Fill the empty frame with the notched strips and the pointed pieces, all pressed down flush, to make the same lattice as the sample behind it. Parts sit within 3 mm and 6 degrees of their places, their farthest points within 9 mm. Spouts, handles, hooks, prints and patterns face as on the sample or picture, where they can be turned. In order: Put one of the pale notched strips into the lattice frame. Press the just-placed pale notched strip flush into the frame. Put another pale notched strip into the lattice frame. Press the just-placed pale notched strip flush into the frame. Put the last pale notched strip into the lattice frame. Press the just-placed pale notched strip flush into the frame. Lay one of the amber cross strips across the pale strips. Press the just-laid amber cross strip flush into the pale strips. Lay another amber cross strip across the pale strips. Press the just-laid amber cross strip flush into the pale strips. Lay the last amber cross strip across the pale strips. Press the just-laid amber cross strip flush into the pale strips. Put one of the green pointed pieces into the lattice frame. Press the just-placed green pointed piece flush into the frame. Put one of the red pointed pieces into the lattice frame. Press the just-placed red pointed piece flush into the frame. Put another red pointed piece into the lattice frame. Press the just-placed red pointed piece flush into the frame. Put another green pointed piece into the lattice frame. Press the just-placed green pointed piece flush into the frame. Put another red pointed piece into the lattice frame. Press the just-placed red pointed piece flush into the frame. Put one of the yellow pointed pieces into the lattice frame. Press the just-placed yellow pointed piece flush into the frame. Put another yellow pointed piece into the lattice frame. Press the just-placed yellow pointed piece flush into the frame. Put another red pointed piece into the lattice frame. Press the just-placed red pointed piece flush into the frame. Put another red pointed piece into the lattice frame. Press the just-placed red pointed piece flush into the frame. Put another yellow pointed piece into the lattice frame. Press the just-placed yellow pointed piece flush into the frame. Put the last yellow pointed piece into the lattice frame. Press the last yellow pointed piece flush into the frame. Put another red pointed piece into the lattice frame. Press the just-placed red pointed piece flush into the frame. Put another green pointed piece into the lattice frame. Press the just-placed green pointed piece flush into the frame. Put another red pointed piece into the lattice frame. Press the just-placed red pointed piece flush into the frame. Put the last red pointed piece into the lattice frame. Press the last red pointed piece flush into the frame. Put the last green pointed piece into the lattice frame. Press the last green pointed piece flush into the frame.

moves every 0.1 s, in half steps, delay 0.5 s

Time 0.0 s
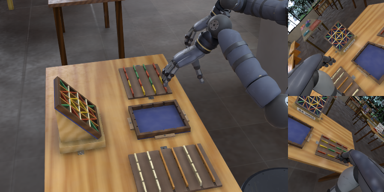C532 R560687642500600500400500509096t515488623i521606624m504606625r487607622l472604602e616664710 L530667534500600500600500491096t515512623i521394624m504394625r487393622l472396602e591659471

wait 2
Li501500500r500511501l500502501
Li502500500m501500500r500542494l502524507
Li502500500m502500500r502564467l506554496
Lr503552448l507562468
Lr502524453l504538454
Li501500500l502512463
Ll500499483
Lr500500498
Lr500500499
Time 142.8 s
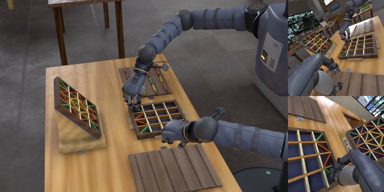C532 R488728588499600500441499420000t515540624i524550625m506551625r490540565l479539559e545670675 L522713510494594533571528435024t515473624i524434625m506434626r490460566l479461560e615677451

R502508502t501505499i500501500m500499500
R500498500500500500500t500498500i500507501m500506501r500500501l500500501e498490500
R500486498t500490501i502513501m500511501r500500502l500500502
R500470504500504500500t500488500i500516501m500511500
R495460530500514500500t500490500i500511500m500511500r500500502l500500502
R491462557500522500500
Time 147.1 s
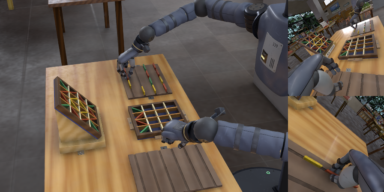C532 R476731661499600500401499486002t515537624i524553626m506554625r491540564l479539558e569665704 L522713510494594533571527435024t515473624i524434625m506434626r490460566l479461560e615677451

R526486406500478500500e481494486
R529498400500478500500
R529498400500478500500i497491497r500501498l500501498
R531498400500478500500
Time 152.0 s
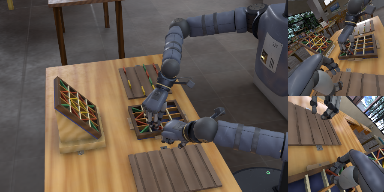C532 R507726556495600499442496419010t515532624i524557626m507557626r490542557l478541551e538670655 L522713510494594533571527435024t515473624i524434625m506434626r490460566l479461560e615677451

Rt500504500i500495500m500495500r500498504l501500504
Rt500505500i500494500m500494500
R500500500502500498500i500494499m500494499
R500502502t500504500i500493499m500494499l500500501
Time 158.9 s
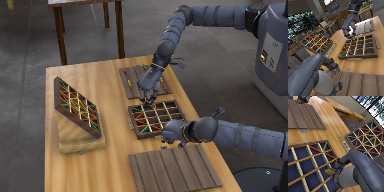C532 R504720577499600499433498426001t515537624i525552626m506554625r490543556l478542551e542666671 L522713510494594533571527435024t515473624i524434625m506434626r490460566l479461560e615676451

hold
hold
R502502498503508508500
R502504496505514514500
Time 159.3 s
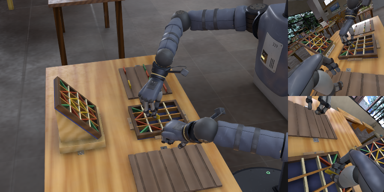C532 R505724567499600499443498418001t515537624i525552626m506554625r490543556l478542551e540668666 L522713510494594533571527435024t515473624i524434625m506434626r490460566l479461560e615677451

R502508496501510510500
R502510500
R502508500
R500506500
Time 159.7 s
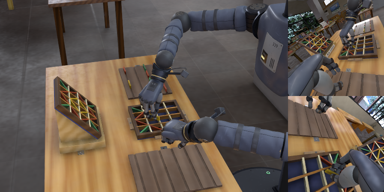C532 R505725568499600498443498418001t515537624i525552626m506554625r490543556l478542551e541668666 L522713510494594533571528435024t515473624i524434625m506434626r490460566l479461560e615677451

R500504500498500496500
R500504500497500494500
R498504502495500494500
R498506502495500494500
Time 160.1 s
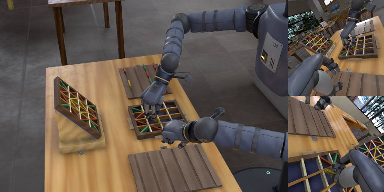C532 R505726567492600500437495422001t515537624i525552626m506554625r490543556l478542551e540670665 L522713510494594533571528435024t515473624i524434625m506434626r490460566l479461560e615677451

Rt502517494i496489496m500493497
R500504500500500498500
hold
hold
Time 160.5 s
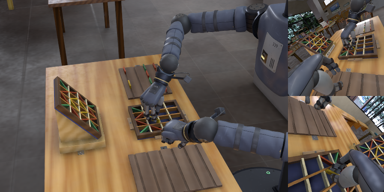C532 R505728567494600499437495422001t515537624i525552626m506554625r490543556l478542551e541670665 L522713510494594533571527435024t515473624i524434625m506434626r490460566l479461560e615677451

R500502500t501509497i498495498m500497498
R500500500t501500500i501500500m499500500
Rt500499500i500502500m500502500
R500498500t500497500i500504500m500503500
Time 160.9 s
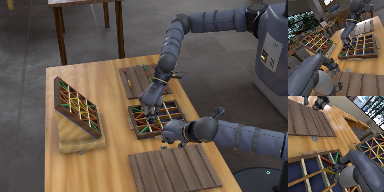C532 R505728567497600496437495423001t514537624i524552626m506554625r490543556l478542551e541671666 L522713511494594533571528435024t515473624i524434625m506434626r490460566l479461560e615677451

R500494500t500497500i501506501m500504500
R500490502t500496500i500508500m500504500r500499502l500499501
R498482504504496496500t501498500r500497503l500500503
R496478504508492495500t501500500i499503499r500499505l500499504
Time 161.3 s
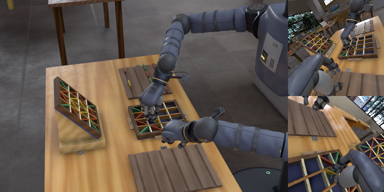C532 R505728567498600497437496422004t514536624i525553626m506555625r490543556l478542551e541671665 L522713510494594533571527435024t515473624i524434625m506434626r490460566l479461560e615677451

R498484500506494497500r500499503l501497504
Rt500501500i500499499r500500502l501498505
Rr500501504
Rr500500504
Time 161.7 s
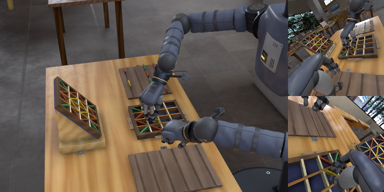C532 R505727567498600497437497422012t514532624i525559626m506559625r490542557l478541552e541670666 L522713510494594533571527435024t515473624i524434625m506434626r490460566l479461560e615677451

Rt500504500i500496500m500496500r500499504l500500502
R500502500498500500500t500505500m500495500
Rt500505500i499496500
R500502502t500505500i499495500m500495500
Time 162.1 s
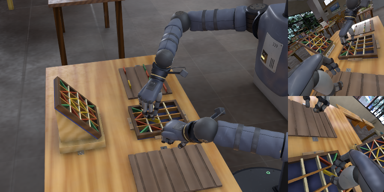C532 R505724568500600501440501420013t515533624i524561625m506560625r490541561l479539557e540667664 L522713510494594533571528435024t515473624i524434625m506434626r490460566l479461560e615677451

R500504502t500505500i500495500m500495500
R500512500t500505500i500495500
R500518500t500505499i500498499m500498499
R502522500t501508497i499496499m500496498r500500499l501500498e500504498
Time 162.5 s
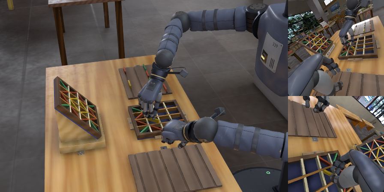C532 R505724568500600500440500420004t515537624i524557625m506556625r490540566l478539560e540668665 L522713510494594533571527435024t515473624i524434625m506434626r490460566l479461560e615677451

R502524500r500501498
R502524500l501500498
R502522500r500501498l500501498
R502520502
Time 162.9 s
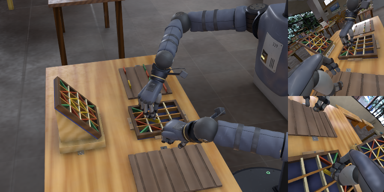C532 R504726568500600500440500420000t515542625i524552625m506552626r490540566l478539560e540669665 L522713510494594533571528435024t515473624i524434625m506434626r490460566l479461560e615677451

hold
hold
R500510502500500498500t501505498i499499499m500498499
R500500502500500500500t500497500i500505500m500505501r500499501l500499501
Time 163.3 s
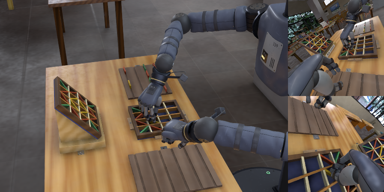C532 R504729567500600499440499420000t515542624i524551625m506551625r490541564l479539558e540669664 L522713510494594533571528435024t515473624i524434625m506434626r490460566l479461560e615676451

R500486500t500488501i501511501m500512501r500500502l500499503
R500470504498506500500t500485501i501512501m500511500
R503462530498516500500i500511500m500511500r500500502
R505464563500524500500
R505476585500530500500e527480565
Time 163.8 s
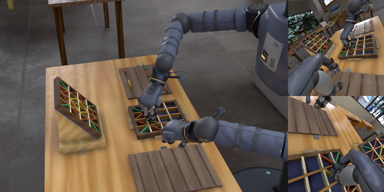C532 R504728567500600499440499420000t515542624i523552625m506551625r490541563l479540557e540670664 L522713510494594533571528435024t515473624i524434625m506434626r490460566l479461560e615676451

R504492597500534498500m500501500
R505500601500534498500
R505500601502534498500
R505500601502534498500
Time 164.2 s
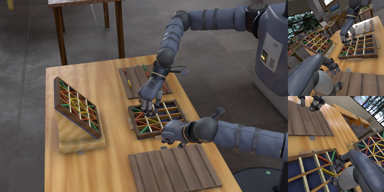C532 R505722572499600499434499425021t515528625i524564626m506564625r490541565l478539559e541668667 L522713510494594533571528435024t515473624i524434625m506434626r490460566l479461560e615677451

R505500601500532500500
R505500601500532500500e555490559
R505500599502534498500e552486551
R504504595502532498500e552488547
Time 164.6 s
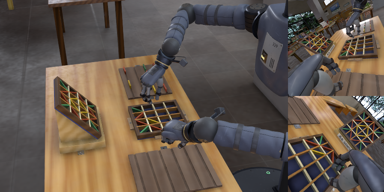C532 R506720596500600499415499447024t515527625i524566625m506567625r490540566l478539560e552665687 L522713510494594533571528435024t515473624i524434625m506434626r490460566l479461560e615677451

R503510585502528498500
R503520552500518500500
R500526522500508500500
R499518506
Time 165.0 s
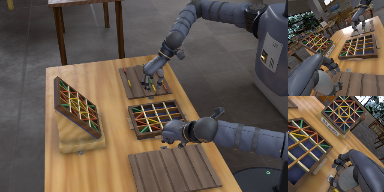C532 R507720619500600499404499471025t515527625i524566625m506567625r490540566l478539560e564663700 L522713511494594533571528435024t515473624i524434625m506434626r490460566l479461560e615677451

hold
hold
hold
R500514498502502500500t500506500i500495500m500495500
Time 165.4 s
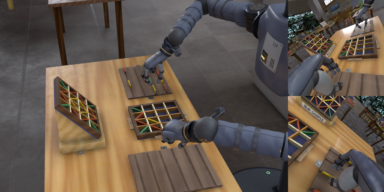C532 R508724631500600499401500485025t515527625i524566625m506567625r490540566l478539560e571663706 L522713511494594533571527435024t515473624i524434625m506434626r490460566l479461560e615677451

R500528496
R500530498500502500500t500506500i500495500m500495500
R500522498t500506500i500494500m500495500
R502512500t500505500i500495500m500495500
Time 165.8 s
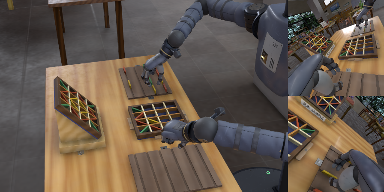C532 R508725631500600499401500485025t515527625i524566625m506567625r490540566l478539560e571663706 L522713510494594533571527435024t515473624i524434625m506434626r490460566l479461560e615677451

Rt500505500i500494500m500495500
Rt500506500i500494500m500495500
Rt500506500i500494500m500495500
Rt500503499i500497500m500499500
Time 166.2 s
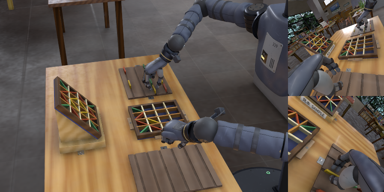C532 R508730631500600500401500487013t515533625i524561626m506561625r490540566l478539560e570665705 L522713510494594533571527435024t515473624i524434625m506434626r490460566l479461560e615677451

R500504500t500510496i499496498m500497498l501500499
Rt501516493i498494496m500495496r500500497l501500497
Rt502520492i498492496m499492496
R500500500r500500497
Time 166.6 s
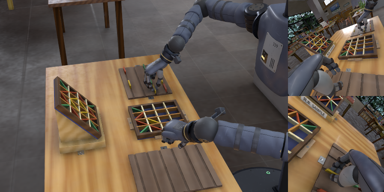C532 R508730631500600500401500487003t515537626i524554626m506555626r490540566l478539560e570666705 L522713510494594533571528435024t515473624i524434625m506434626r490460566l479461560e615677451

R500486500i498491497r500500497l501500497
R498470498500502500500t502517494
R498454482500510500500m500492496r500500497
R497448462500520502500r500500497l500500498
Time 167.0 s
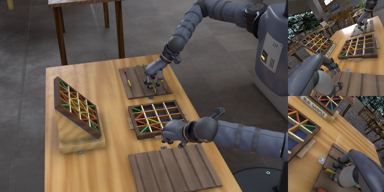C532 R508731631500600500401500487001t515538624i524554625m507555625r490540564l479539558e570666705 L522713510494594533571527435024t515473624i524434625m506434626r490460566l479461560e615677451

R493466439502530502500e435500444
R491486421502534500500e418504423
R489496413502534500500r499501498l500501499
R489498413502534502500
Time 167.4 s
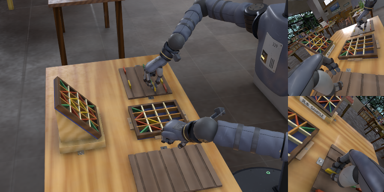C532 R507725629500600500400500490001t515539624i524554626m506555625r491540560l480539554e568665704 L522713511494594533571527435024t515473624i524434625m506434626r490460566l479461560e615677451

R491500413500536502500
R493500413500536502500r500501499l500501499
R491500413502534502500e454510386
R491500415502534502500
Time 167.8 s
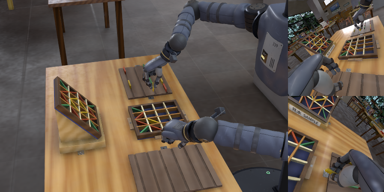C532 R506720616499600500401499511001t515539624i524554626m506555625r491540558l479539553e557665693 L522713510494594533571527435024t515473624i524434625m506434626r490460566l479461560e615676451

R493504419500532502500t503518493r500502499l500501499e475504391
R494512429500528502500e484494406
R496520457500518502500e491492437
R497526484e498504474
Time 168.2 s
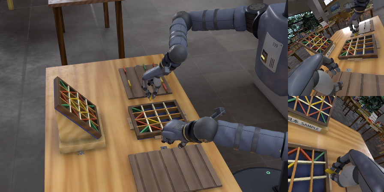C532 R504720597498600501407498538001t515539624i524554626m506555625r490541557l478541552e542669670 L522713511494594533571527435024t515473624i524434625m506434626r490460566l479461560e615676451

R498518498e502512498
Re502508502
hold
hold
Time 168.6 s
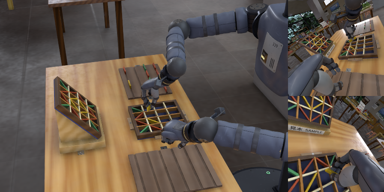C532 R502722580497600502418497558001t515539624i524554626m506555625r490543556l478542551e536670646 L522713510494594533571527435024t515473624i524434625m506434626r490460566l479461560e615676451

R502502496506502497500e497486486
R502506496513502493500e495474469
R500508496510502495500
R500510498
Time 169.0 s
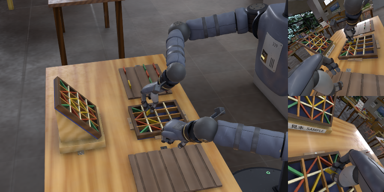C532 R502725579497600502419496559001t515539624i524554626m506555625r490543556l478542551e536671643 L522713511494594533571527435024t515473624i524434625m506434626r490460566l479461560e615676451

R500508500
R500506500
R500506500496500502500
R502506500494500503500
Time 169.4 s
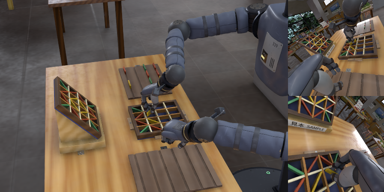C532 R502726579500600508420495559001t515539624i524554626m506555625r490543556l478542551e536668638 L522713510494594533571528435024t515473624i524434625m506434626r490460566l479461560e615676451

R502504502492500505500t503517494i497490496
R502506502492500505500
hold
hold
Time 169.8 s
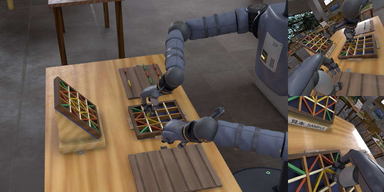C532 R502728579500600508420495560001t515539624i524554626m506555625r490543556l478542551e536668638 L522713511494594533571527435024t515473624i524434625m506434626r490460566l479461560e615676451

hold
Rt502509497i499495498m500496498
R500500500t500500499i500499500m500499500
R500498500t500498500i500502500m500501500
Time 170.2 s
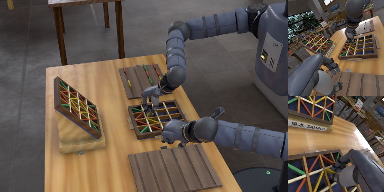C532 R502728579497600502420496560001t515539624i523554626m506555625r490543556l478542551e536670641 L522713511494594533571527435024t515473624i524434625m506434626r490460566l479461560e615676451

Rt500497500i500503500m500503500
R500494500t500497500i500504500m500504500
R500488500t500496500i500505500m500505500r500499502l500499501
R500480504496500496500t500497500i500503500m500502500r500496504l501497503
R499476506495500494500r500499505l500499504
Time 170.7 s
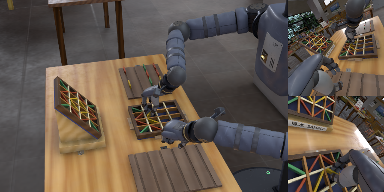C532 R502728579497600503420496560003t515538624i524555626m507556625r490543556l478542551e536670641 L522713510494594533571527435024t515473624i524434625m506434626r490460566l479461560e615676451

R499484506r500499503l500499503
Rr500501505l501500506
hold
hold
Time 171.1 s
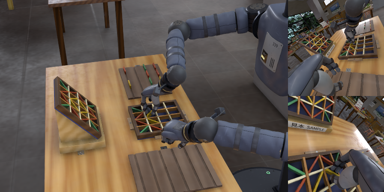C532 R502727579497600502420497560011t515534624i523560626m507561625r490543557l478541551e536669641 L522713510494594533571528435024t515473624i524434625m506434626r490460566l479461560e615676451

R500502500t500505500i500493499m500495500r500499503l500500502
R500502500500500498500
R500504500t500505500m500495500
R500506500t500505500i500495500m500495500e498496496
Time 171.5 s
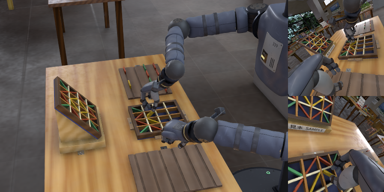C532 R502724580500600500420500560013t515533624i523561626m507560625r490541562l479539557e536668644 L522713510494594533571527435024t515473624i524434625m506434626r490460566l479461560e615676451

R502512500t500504500m500495500
R502516500t500505500i500497500
R500520500t500504499m499498499r500500499l500500499
R500524500t501507497i499497498m499497498r500500498l500500498
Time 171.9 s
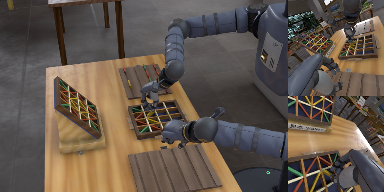C532 R502724579501600500420500560003t515537624i524554625m507556625r490540566l479539560e536668643 L522713510494594533571527435024t515473624i524434625m506434626r490460566l479461560e615676451

R502524498t501508497i499495498m499495498r500500497
R500520500i499496499l500500498
R502516500
hold
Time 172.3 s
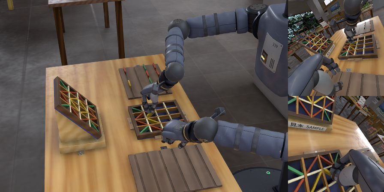C532 R502727580500600500420500560000t515541625i524552626m507552626r490540566l479539560e536668643 L522713510494594533571528435024t515473624i524434625m506434626r490460566l479461560e615677451

hold
R502508500t501507498r500501499l501500499
R500500500t501502499i500501500m500501500r500501500l501500500
R500486500500498500500t501493500i501510501m501509500r500500502l500500502
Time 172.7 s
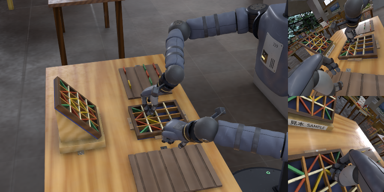C532 R502729579500600500420500560000t515541624i524550625m506551625r490540563l478539557e536670643 L522713511494594533571528435024t515473624i524434625m506434626r490460566l479461560e615677451

R502472504500496500500t500487500i502514500m500511500l500500502
R501462532500490500500t500486500i500516501m500513500l500500502
R499464562500482500500t500491500i499508499r500500502e507470579
R497476586500476500500e517470604
R499492598500474500500e529482611
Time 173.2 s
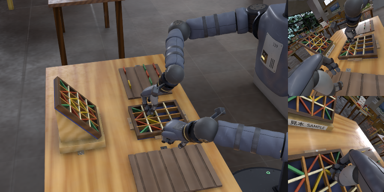C532 R502728579500600500420500560000t515541624i524551625m506552625r490541563l479539557e536670643 L522713510494594533571527435024t515473624i524434625m506434626r490460566l479461560e615677451

R499500602500476500500e540488616
R499500602500476500500e550490613
R499498600500474500500e561490610
R499498600500474500500e569488604
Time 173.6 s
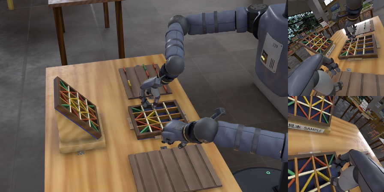C532 R502721588500600500414500551023t515528624i524566626m506566625r491540566l479539559e538664658 L522713510494594533571528435024t515473624i524434625m506434626r490460566l479461560e615676451

R499500602500476498500e576486597
R497498602500476498500
R497498600500474500500
R499500600500474500500
